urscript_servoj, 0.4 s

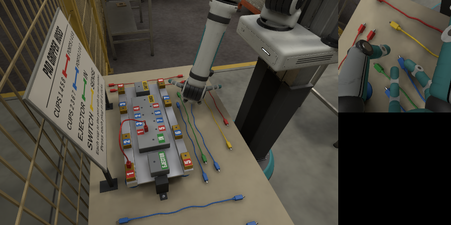R joints -28 54 109 -32 61 -12, 400 50 52, -28 -69 -67, 26 62 -74, 36, tips 0 -26 147, 112 -36 130, 16 21 147, -15 21 147, -111 -36 131. Torso joints 806. Base. Camera 678 719 668, -16 -67 -73, -97 23 1
servoj([-0.4946, 0.9471, 1.8985, -0.5651, 1.0725, -0.2083])
rq_move(197)
set_thumb([0.000, -0.026, 0.147])
set_index([0.112, -0.036, 0.130])
set_middle([0.016, 0.021, 0.147])
set_ring([-0.015, 0.021, 0.147])
set_little([-0.111, -0.036, 0.131])
set_torso([0.806])
set_base([0.000, 0.000, 0.0000])

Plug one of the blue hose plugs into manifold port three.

servoj([-0.4970, 0.9508, 1.8983, -0.5699, 1.0676, -0.2079])
set_thumb([0.000, -0.026, 0.146])
set_little([-0.113, -0.037, 0.129])
set_base([0.000, 0.000, 0.0003])
